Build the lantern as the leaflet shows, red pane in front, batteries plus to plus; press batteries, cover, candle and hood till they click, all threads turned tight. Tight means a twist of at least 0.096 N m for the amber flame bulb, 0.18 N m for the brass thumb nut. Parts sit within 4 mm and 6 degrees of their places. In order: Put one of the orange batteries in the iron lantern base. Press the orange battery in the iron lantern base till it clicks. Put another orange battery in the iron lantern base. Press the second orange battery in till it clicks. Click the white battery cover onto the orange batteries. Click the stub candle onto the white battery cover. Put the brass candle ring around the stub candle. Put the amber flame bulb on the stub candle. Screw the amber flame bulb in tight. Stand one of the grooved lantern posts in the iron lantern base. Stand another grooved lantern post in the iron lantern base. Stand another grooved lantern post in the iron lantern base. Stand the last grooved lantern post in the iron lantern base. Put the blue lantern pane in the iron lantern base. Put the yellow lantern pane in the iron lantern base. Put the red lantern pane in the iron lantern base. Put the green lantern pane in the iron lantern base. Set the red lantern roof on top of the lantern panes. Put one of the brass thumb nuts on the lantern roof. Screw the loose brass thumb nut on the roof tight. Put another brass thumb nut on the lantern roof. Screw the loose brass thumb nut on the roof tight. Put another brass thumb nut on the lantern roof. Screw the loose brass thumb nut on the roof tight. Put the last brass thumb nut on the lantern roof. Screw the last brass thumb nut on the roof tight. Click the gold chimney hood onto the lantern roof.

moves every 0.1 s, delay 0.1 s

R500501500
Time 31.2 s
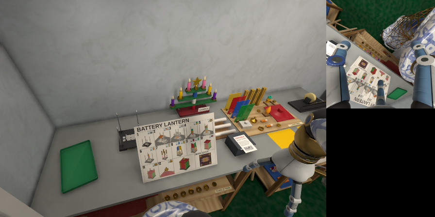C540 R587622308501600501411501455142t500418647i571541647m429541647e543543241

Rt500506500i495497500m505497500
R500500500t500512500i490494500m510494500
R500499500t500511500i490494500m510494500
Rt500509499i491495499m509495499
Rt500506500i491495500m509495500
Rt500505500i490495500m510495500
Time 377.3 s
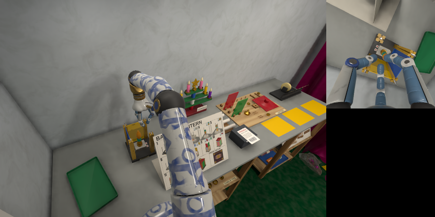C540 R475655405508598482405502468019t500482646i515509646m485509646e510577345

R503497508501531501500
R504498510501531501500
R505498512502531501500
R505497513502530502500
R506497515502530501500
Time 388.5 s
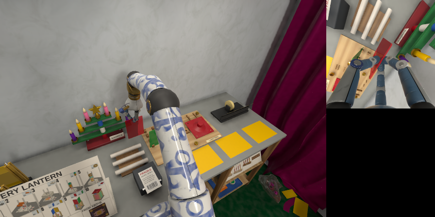C540 R456654410486599497454496589000t500490646i506504646m494504646e500573340

R462482467
R462481468
R462481468499500500500
R461482467498500499500
R461482467
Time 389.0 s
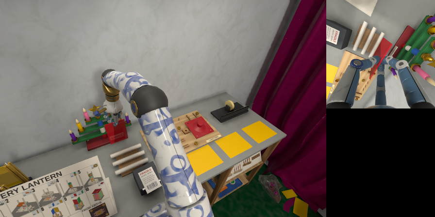C540 R436643392487599495454498589000t500490646i506504646m494504646e491565331

R461482468
R462481468499500500500
R461482468
R461482468498500500500
R461482468498500499500
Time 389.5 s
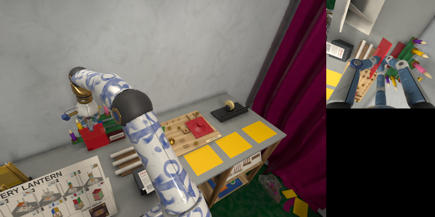C540 R415633374488599493454501589000t500490646i506504646m494504646e481563323

R462482468
R461482467
R463483468499500500500
R471487475
R481492484499500500500
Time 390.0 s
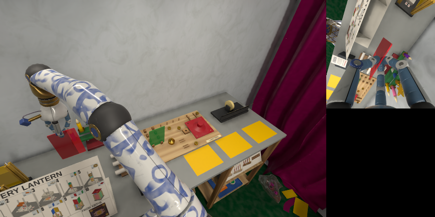C540 R394622357489599491454503589000t500490646i506504646m494504646e468569317

R491497492
hold
R500501500
hold
hold
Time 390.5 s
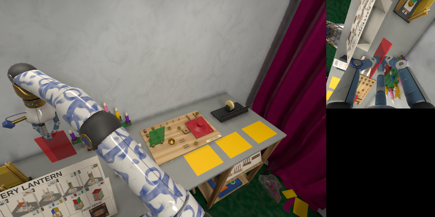C540 R389620352489599490454504589000t500490646i506504646m494504646e464573315

hold
B500503500
B500509500
B501517500
B501523500
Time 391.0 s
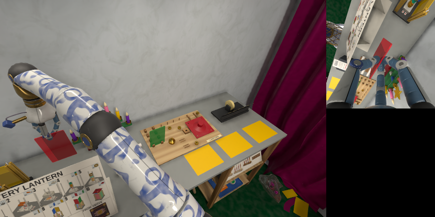C540 R389620352489599490454504589000t500490646i506504646m494504646e463573315

B501529500
B501535500
B501540500
B501544500
B502547500
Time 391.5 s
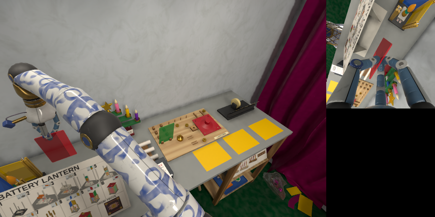C540 R389620352489599490454504589000t500490646i506504646m494504646e464573316

B502550500
B502551501
B502551501
B501550500
B501549500
